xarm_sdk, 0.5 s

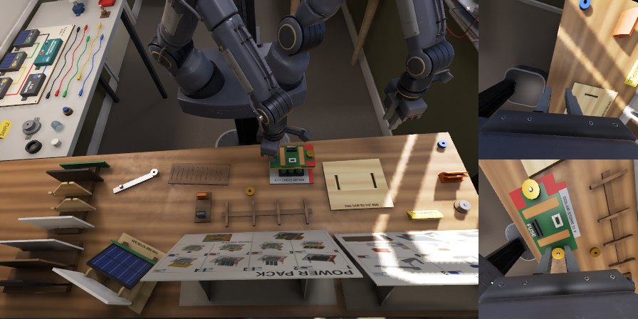R 370 102 941, -1 0 -100, 95 -30 0, 24. L 303 451 981, 0 0 -100, 99 17 0, 27. Base. Camera 787 77 1659, -49 -10 -87, 0 99 -11
right.set_servo_cartesian([370.2, 102.3, 940.6, -179.7, 0.3, 72.7])
right.set_gripper_position(183)
left.set_servo_cartesian([302.6, 450.7, 981.4, 179.8, 0.2, 99.6])
left.set_gripper_position(207)
base.move(0.0, 0.0, 0.0)

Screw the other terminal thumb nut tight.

right.set_servo_cartesian([370.4, 102.7, 940.8, -179.6, 0.4, 63.9])
right.set_gripper_position(106)
left.set_servo_cartesian([302.8, 450.6, 981.3, 179.8, 0.1, 99.6])
base.move(0.1, 0.0, 0.0)
